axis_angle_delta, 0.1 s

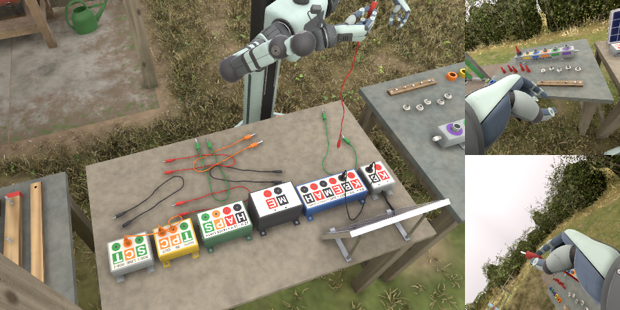R 439 -277 665, -1 96 28, 100 1 0, 2, tips 14 29 104, 13 49 106, 6 38 53, -9 36 47. L 346 374 252, 6 -54 -84, -99 -12 0, 14, tips 13 -20 104, 13 -58 105, 6 -37 62, -9 -34 55. Base. Camera 761 -1199 1238, -39 43 -81, 74 67 0

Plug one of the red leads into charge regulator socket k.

right position: 0.0 0.0 0.0; gripper: 0.0; thumb: 0.1 1.2 -0.4; index: 0.2 -1.3 -0.5; ring: 0.0 0.0 0.0
left position: 0.0 0.0 0.0; rotation: -0.79 -0.61 -0.02 0.1; gripper: 1.4; thumb: 0.0 0.0 0.0; index: 0.0 0.0 0.0; middle: -0.1 0.0 0.0; ring: 0.0 0.0 0.0
base: 0.0 0.0 0.0
